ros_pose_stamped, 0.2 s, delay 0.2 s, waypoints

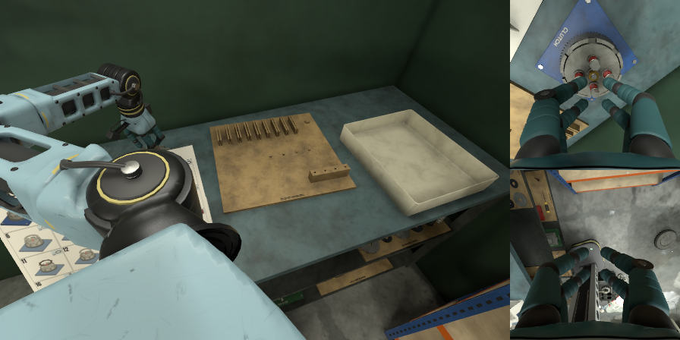R 434 -259 274, 0 0 -100, -30 -95 0, 15, tips 19 -16 131, 19 15 131, -19 16 131, -19 -16 131. L 98 699 145, 1 16 -99, -51 85 14, 20, tips 18 18 131, 19 -18 131, -19 -18 131, -19 18 131. Base. Head 58 49. Camera 92 68 639, 34 56 -75, 85 -52 0
right_pose: {position: {x: 0.4335, y: -0.2586, z: 0.2737}, orientation: {x: 0.989, y: -0.150, z: 0.002, w: 0.001}}
right_gripper: {position: 0.0147}
right_thumb: {thumb_x: 0.0186, thumb_y: -0.0156, thumb_z: 0.1306}
right_index: {index_x: 0.0186, index_y: 0.0154, index_z: 0.1310}
right_middle: {middle_x: -0.0186, middle_y: 0.0158, middle_z: 0.1307}
right_ring: {ring_x: -0.0186, ring_y: -0.0156, ring_z: 0.1307}
left_pose: {position: {x: 0.0983, y: 0.6995, z: 0.1452}, orientation: {x: -0.261, y: 0.962, z: 0.078, w: 0.024}}
left_gripper: {position: 0.0202}
left_thumb: {thumb_x: 0.0182, thumb_y: 0.0183, thumb_z: 0.1306}
left_index: {index_x: 0.0186, index_y: -0.0181, index_z: 0.1311}
left_middle: {middle_x: -0.0186, middle_y: -0.0179, middle_z: 0.1307}
left_ring: {ring_x: -0.0186, ring_y: 0.0183, ring_z: 0.1306}
base: {forward: 0.0000, left: 0.0000, turn_left: 0.000}
head: {pan: 1.020, tilt: 0.850}

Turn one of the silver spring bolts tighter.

right_pose: {position: {x: 0.4333, y: -0.2586, z: 0.2738}, orientation: {x: 0.989, y: -0.150, z: 0.002, w: 0.001}}
right_thumb: {thumb_x: 0.0186, thumb_y: -0.0156, thumb_z: 0.1304}
right_index: {index_x: 0.0186, index_y: 0.0152, index_z: 0.1309}
right_ring: {ring_x: -0.0186, ring_y: -0.0153, ring_z: 0.1303}
left_pose: {position: {x: 0.1045, y: 0.6968, z: 0.1443}, orientation: {x: -0.523, y: 0.839, z: 0.122, w: 0.090}}
left_gripper: {position: 0.0206}
left_thumb: {thumb_x: 0.0181, thumb_y: 0.0183, thumb_z: 0.1306}
left_index: {index_x: 0.0186, index_y: -0.0182, index_z: 0.1303}
left_middle: {middle_x: -0.0186, middle_y: -0.0182, middle_z: 0.1308}
base: {forward: 0.0000, left: -0.0002, turn_left: 0.000}
head: {pan: 1.019, tilt: 0.850}
